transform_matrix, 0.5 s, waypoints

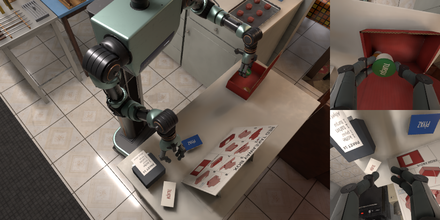R 399 -248 1032, 29 -13 -95, 49 87 3, 25, tips 0 -22 146, 12 21 147, -12 21 147. L 439 418 971, 21 -3 -98, 11 99 -1, 38, tips 0 27 145, 12 -27 146, -12 -28 147. Base. Camera 547 -542 2024, -28 41 -87, 81 58 1
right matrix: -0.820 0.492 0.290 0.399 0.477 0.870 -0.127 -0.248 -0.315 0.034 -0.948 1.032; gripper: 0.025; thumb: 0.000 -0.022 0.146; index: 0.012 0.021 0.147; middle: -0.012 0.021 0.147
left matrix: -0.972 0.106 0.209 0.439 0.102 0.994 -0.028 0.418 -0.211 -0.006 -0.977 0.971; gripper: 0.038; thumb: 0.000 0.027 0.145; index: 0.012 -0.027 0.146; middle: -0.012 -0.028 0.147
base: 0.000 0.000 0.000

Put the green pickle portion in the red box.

right matrix: -0.820 0.492 0.293 0.396 0.478 0.870 -0.122 -0.254 -0.315 0.040 -0.948 1.032
left matrix: -0.972 0.106 0.211 0.437 0.104 0.994 -0.023 0.413 -0.213 0.000 -0.977 0.974; gripper: 0.023; thumb: 0.000 0.014 0.142; index: 0.012 -0.017 0.144; middle: -0.012 -0.017 0.144
base: 0.008 0.010 0.028
